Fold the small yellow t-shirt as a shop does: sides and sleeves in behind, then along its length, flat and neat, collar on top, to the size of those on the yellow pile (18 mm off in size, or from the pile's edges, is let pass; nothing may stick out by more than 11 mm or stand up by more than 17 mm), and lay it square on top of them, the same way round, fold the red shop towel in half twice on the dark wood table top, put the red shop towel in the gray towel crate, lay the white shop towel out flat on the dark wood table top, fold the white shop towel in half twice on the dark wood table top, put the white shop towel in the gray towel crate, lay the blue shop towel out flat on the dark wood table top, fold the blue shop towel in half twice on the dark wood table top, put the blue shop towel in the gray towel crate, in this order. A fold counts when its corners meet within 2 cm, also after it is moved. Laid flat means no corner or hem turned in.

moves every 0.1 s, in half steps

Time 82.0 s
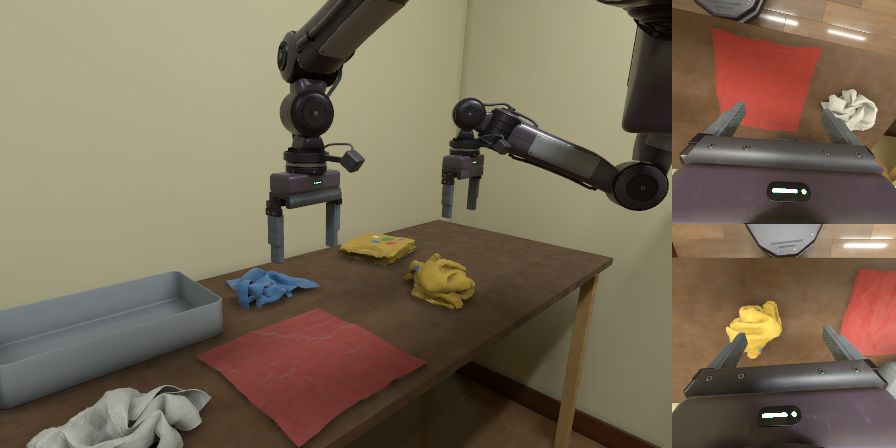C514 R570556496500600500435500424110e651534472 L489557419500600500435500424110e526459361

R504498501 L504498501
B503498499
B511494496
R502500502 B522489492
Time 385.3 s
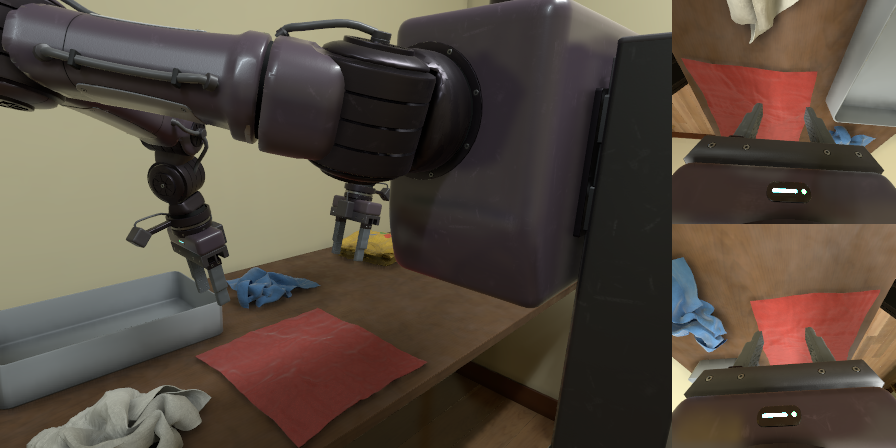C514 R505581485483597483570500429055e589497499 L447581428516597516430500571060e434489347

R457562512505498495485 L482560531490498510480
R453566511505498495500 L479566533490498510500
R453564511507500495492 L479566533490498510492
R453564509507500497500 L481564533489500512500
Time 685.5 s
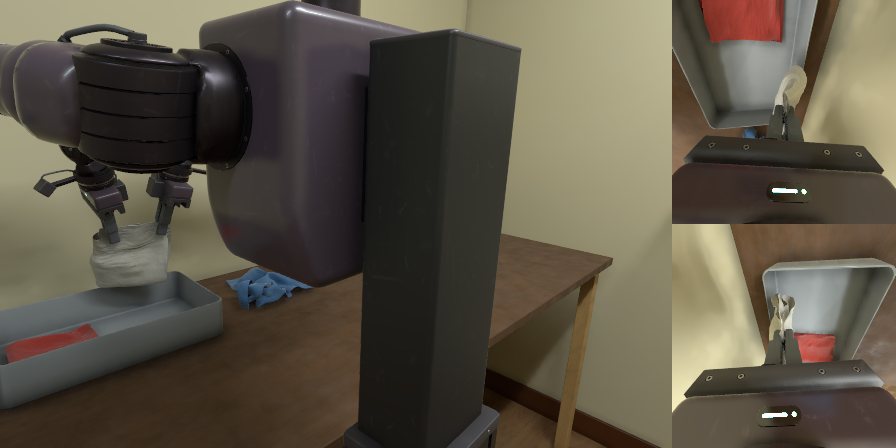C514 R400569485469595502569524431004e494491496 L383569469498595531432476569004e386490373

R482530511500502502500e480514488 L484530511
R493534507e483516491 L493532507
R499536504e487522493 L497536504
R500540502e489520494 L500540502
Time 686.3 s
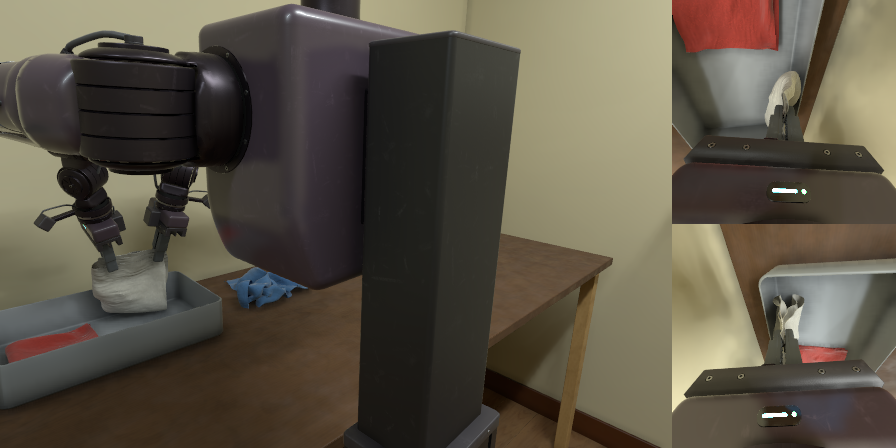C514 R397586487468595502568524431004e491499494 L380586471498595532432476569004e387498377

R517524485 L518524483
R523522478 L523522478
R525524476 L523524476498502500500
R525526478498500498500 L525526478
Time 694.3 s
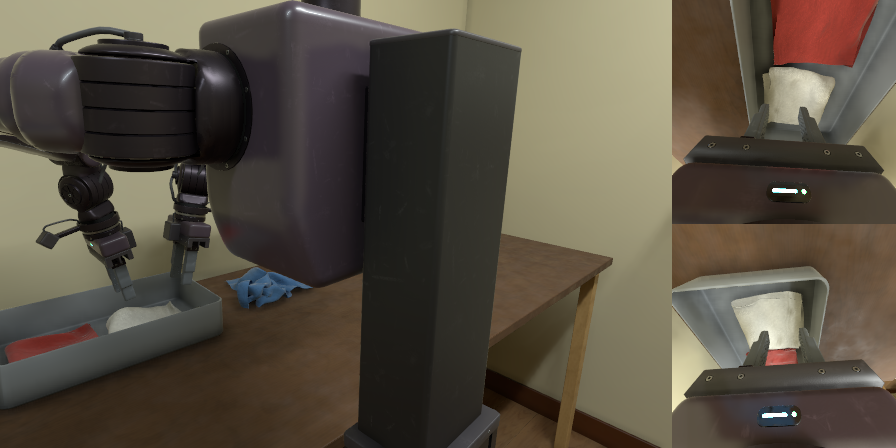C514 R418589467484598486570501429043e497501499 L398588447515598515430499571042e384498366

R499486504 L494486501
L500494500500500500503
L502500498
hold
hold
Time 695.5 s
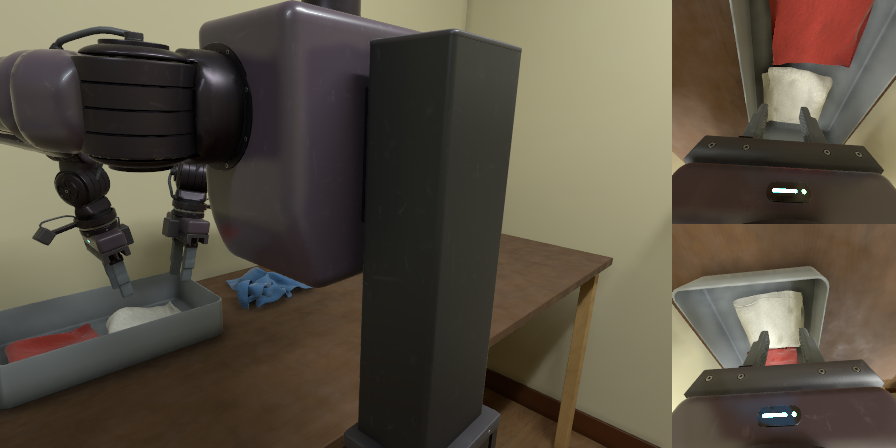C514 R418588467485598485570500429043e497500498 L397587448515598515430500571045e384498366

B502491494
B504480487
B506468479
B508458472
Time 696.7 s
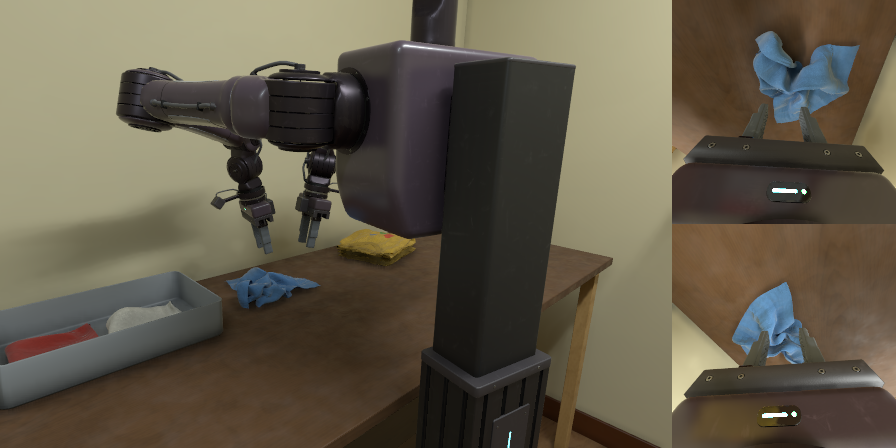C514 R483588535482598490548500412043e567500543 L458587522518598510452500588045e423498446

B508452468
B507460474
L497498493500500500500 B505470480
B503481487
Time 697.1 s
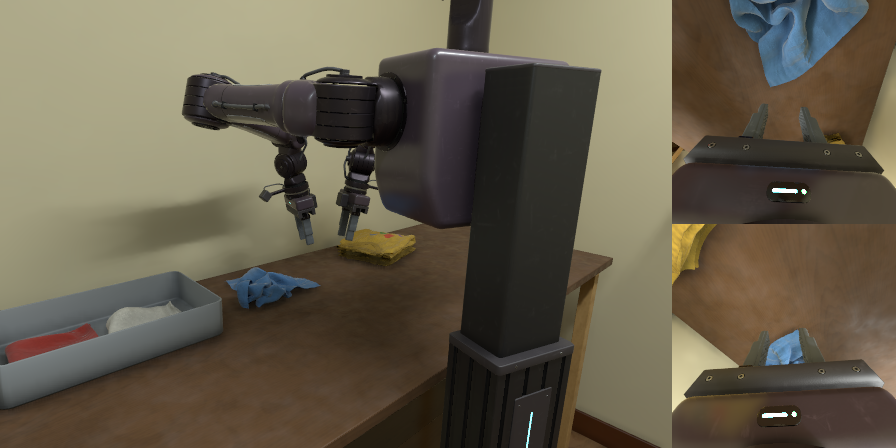C514 R507588552481598491540500409043e591500553 L481587541519598508460500591045e439497468

B502492494
hold
hold
hold
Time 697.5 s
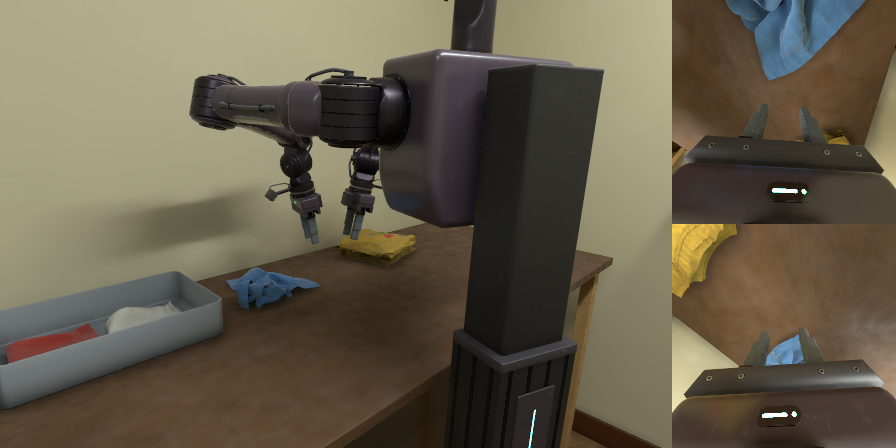C514 R508587553481598492540500408043e594500554 L482587542519598508460500592045e441497471

hold
hold
R499498494500508500500 L488498498500498502497
R490498486500516498500 L465498491500496502500
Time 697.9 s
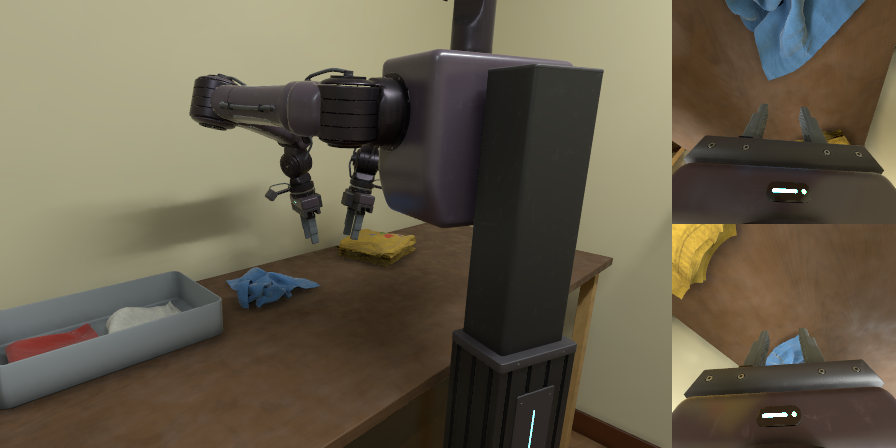C514 R509587553481598492537500407043e594501554 L482587542519598508460500592045e441497471

R482500478501524496500 L443500487500494502500
R478502475501530496497 L429500486497492504500
R476506475501532496500 L427500488497490506500
R478506475499534496500 L429500490497490506496
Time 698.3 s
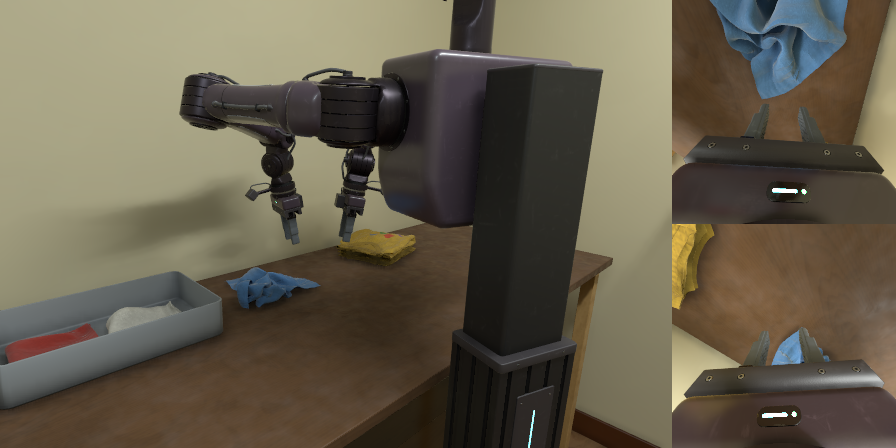C514 R504588548482598496517499401040e588503553 L467588540516598508455500589042e438497466

R478508475499534494500 L432502491497490506500
R476510477501534494497 L435502489499490506500
R474510477501534496500 L435502489499490506500e497496493
R474510475501534496500 L435502489497490504496e498494498
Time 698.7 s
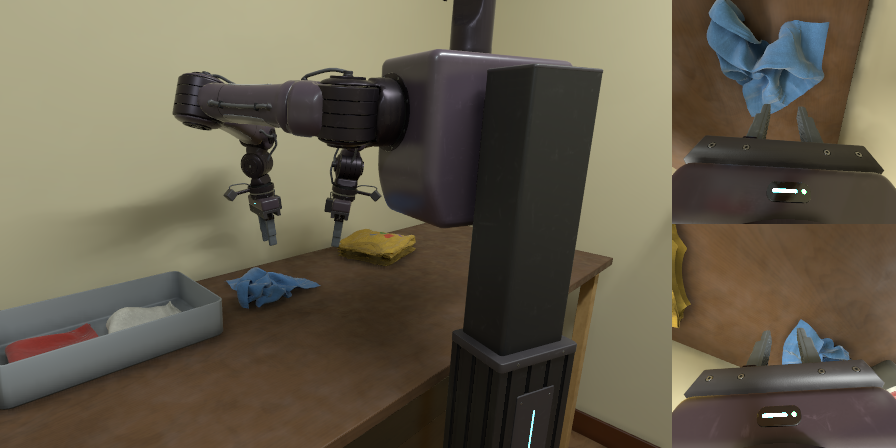C514 R498591544486599500491499400037e579505550 L452589538512599507448500585038e436497462

R476514477501534496500 L440504493497492504500e501498504
R474516477499534496497e450504476 L440508493497492506500
R472522476498532498500e452508474 L442518493497490506500
R472530476496532497500e457522471 L444530493495490503500
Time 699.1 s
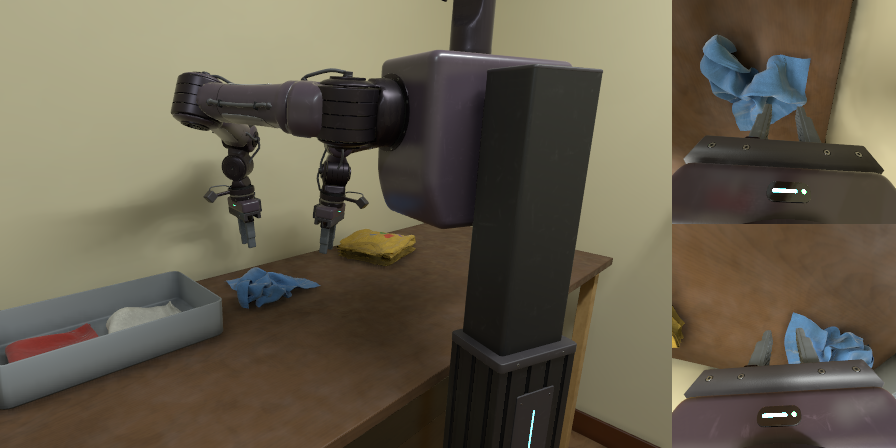C514 R491595539490599503466499406034e569507545 L438591537509599505442500582034e436497462

R470542478494534499500e455530469 L448550494494490501500
R470554478494532499500 L452568497494490501500
R477548483496526499500 L462564497496492501500
R484534489498518502500 L474544497498496502500
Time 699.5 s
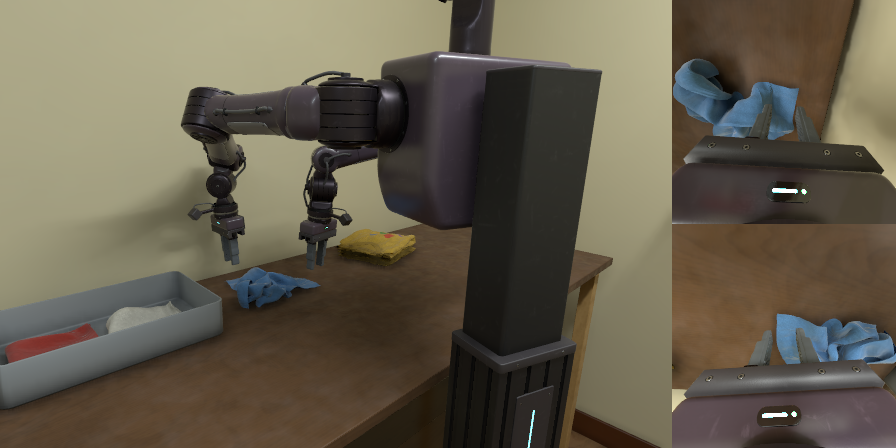C514 R485605534492600501445496417034e561514538 L427604536508600502437504577034e439504468

R493518493498510502500 L489524496
hold
hold
L503496496500498500500
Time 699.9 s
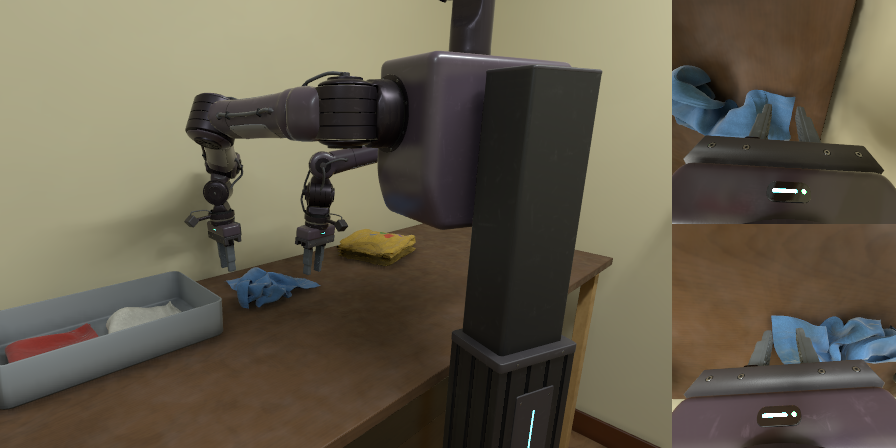C514 R483608533491600500441495419034e560516537 L425607536508600501436504577034e440506470

R502498498
L502498498
hold
hold
hold
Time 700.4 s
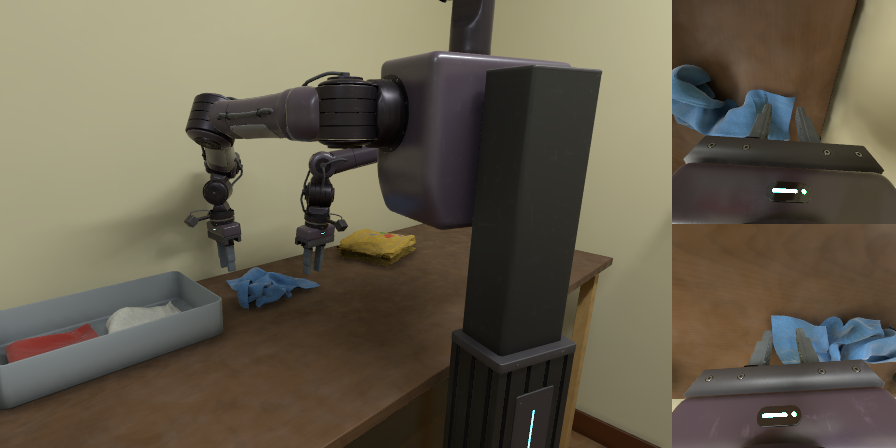C514 R483608533491600500441495419034e560516537 L425607536508600501436504576034e440506470

hold
L505498497
L505498495
hold
hold
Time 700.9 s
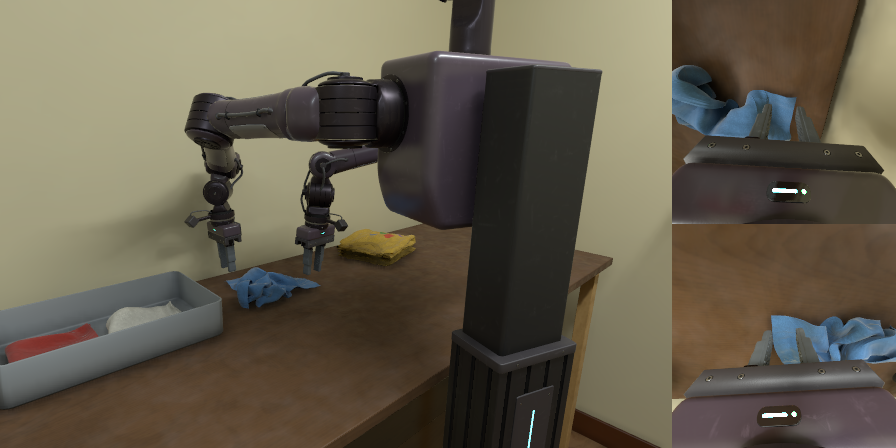C514 R483608533491600500441495419034e560516537 L425607536508600501436504576034e440506469

hold
R508512502500504500497 L504510503500504500497
R511526504500508500500 L505526505500506500500
R513532507500510500500 L507532505500506500500
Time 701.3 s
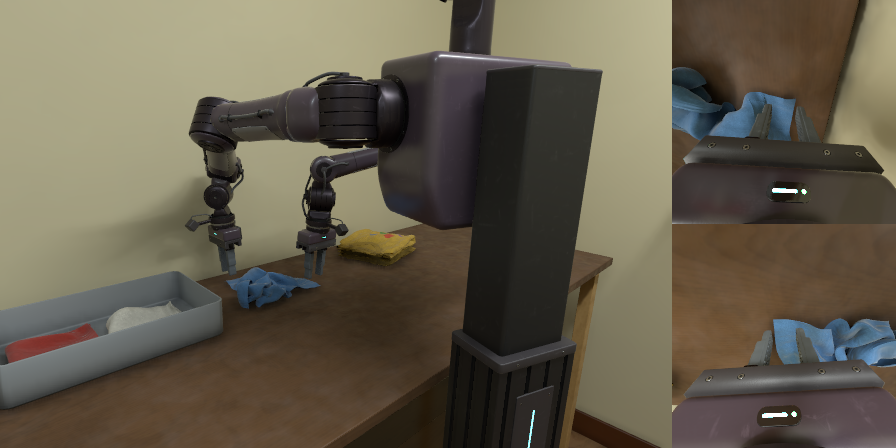C514 R484611534492600500438495422032e560518537 L426611536508600501438505578034e441508471

R511530504500510500500 L507528505500506500500
R508518502 L504516501
R504504499502502500500 L502504498502502502500
hold
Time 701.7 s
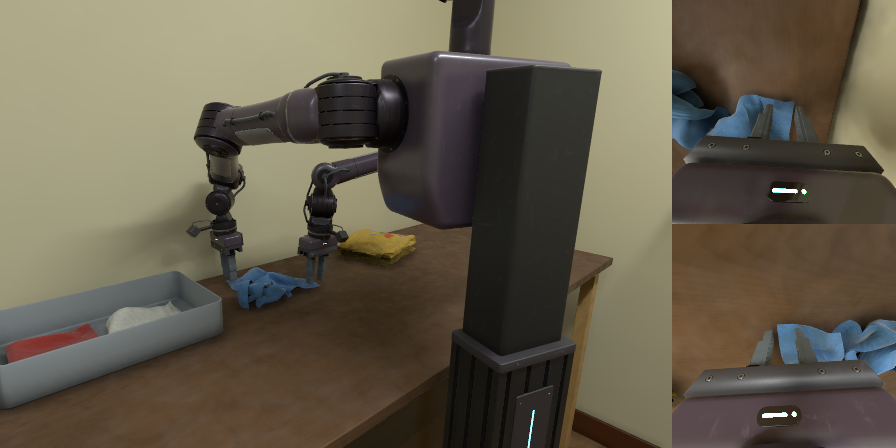C514 R485615535492600501435496424031e561520536 L426615537508600501440504580031e443510473

hold
hold
hold
R502504498 L504504499
R501510496 L502510498
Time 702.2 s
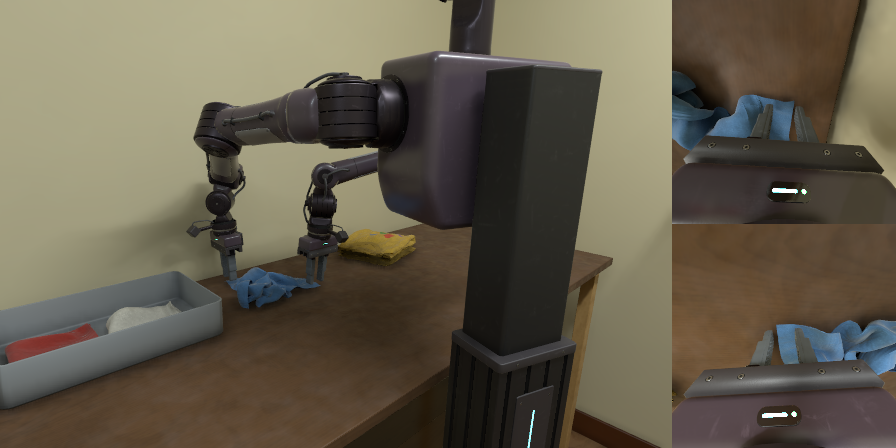C514 R485615535492600501435496424031e560521536 L426615537508600501440504580031e443511473

R501512494 L502512498
R501510496 L502510498
R502506498 L502506498
L502500498500500500500
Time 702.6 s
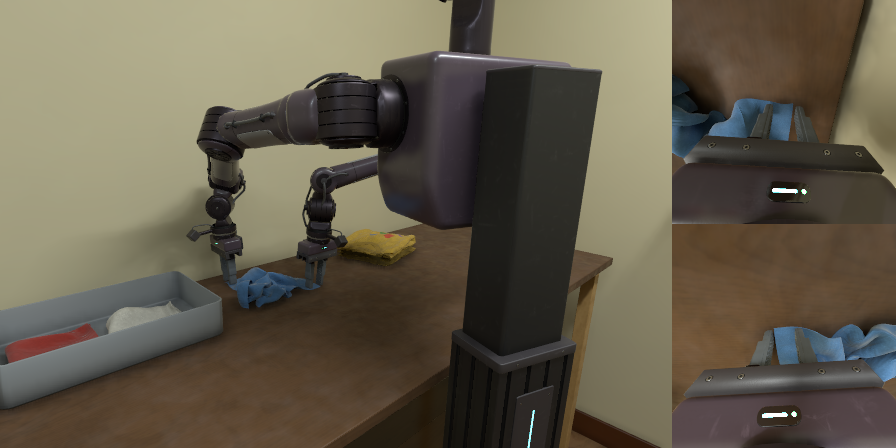C514 R485618534492600501435496424031e560522535 L426618538508600501440504580031e444512474

hold
R502498498
hold
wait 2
R504500499 L504500499
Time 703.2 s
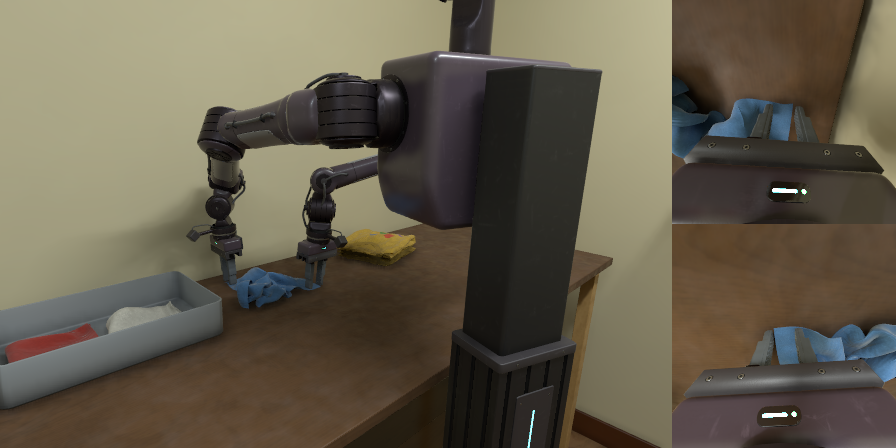C514 R485618534492600501435496424031e560522535 L426618538508600501440504580031e444512475

R504502499
L505500497
R502500498 L503500496
R502502498 L503502496
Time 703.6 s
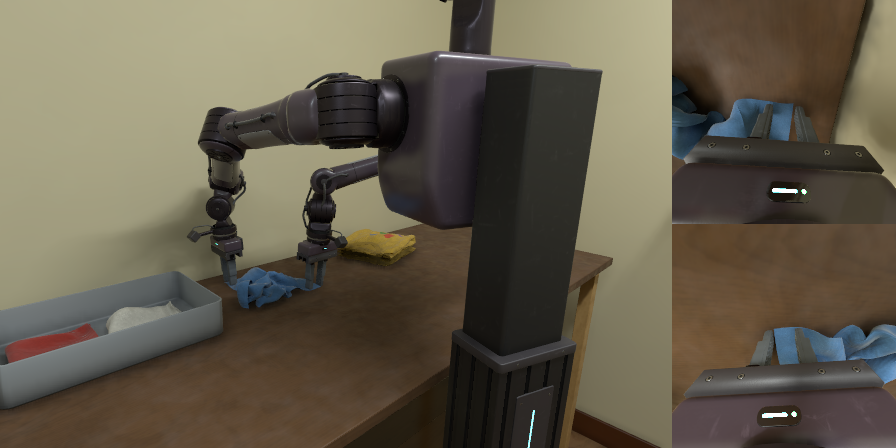C514 R485618534492600501435496424031e560522535 L426618538508600501440504580031e444513475

hold
hold
hold
L502502498
hold
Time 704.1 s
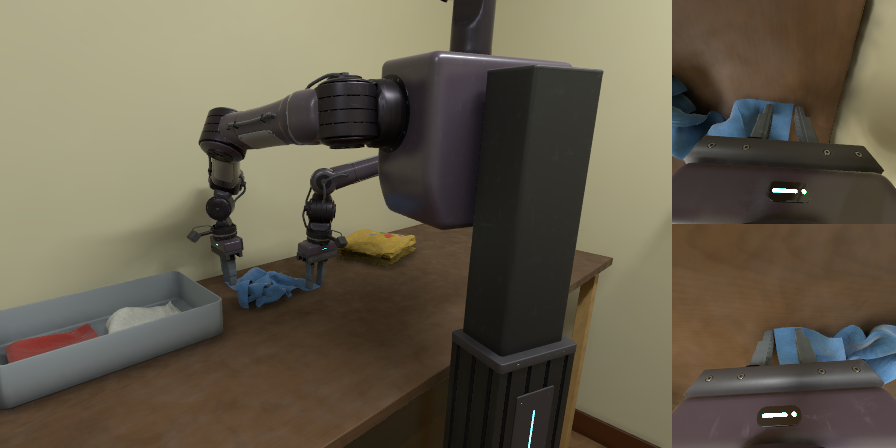C514 R485618534492600502435496424031e559522535 L426618538508600501440504580031e445513475

hold
R502502498500500500487 L503502496500500500487
hold
hold
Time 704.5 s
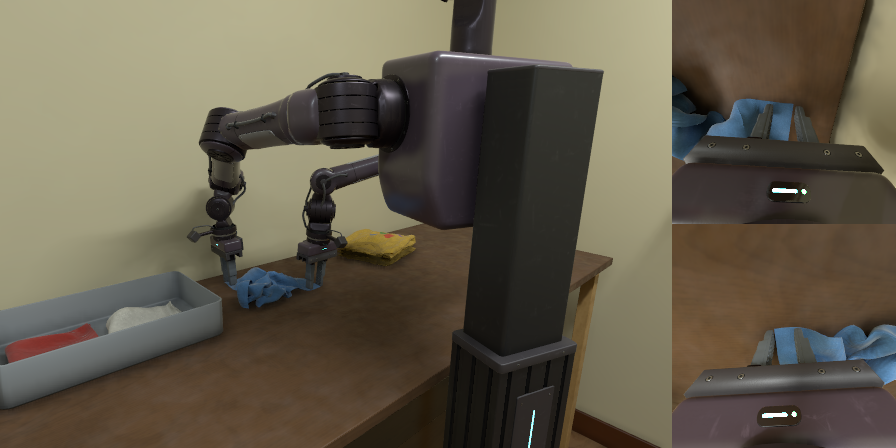C514 R485618534492600502435496424022e559522535 L426618538508600501440504580031e444513475

hold
hold
hold
R504504501500500500491 L504504499500500500491
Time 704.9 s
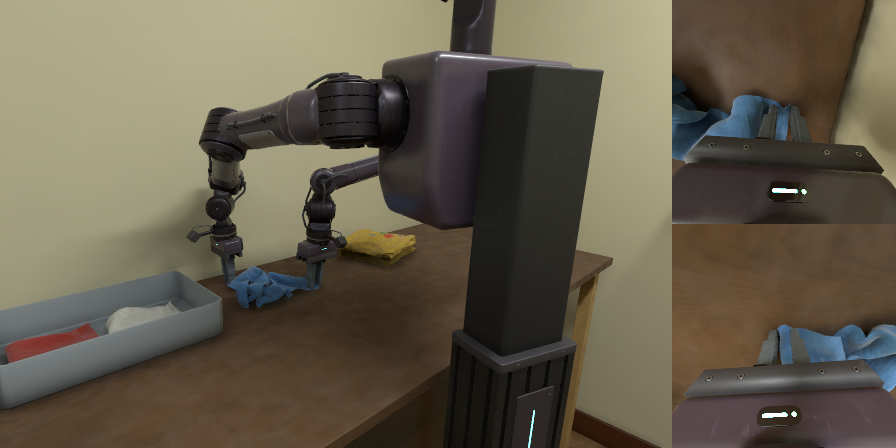C514 R484618534492600501435496424012e559522535 L426618538508600501440504580012e445513475

hold
R504504499
hold
R504504499500500500495 L503504496500500500495
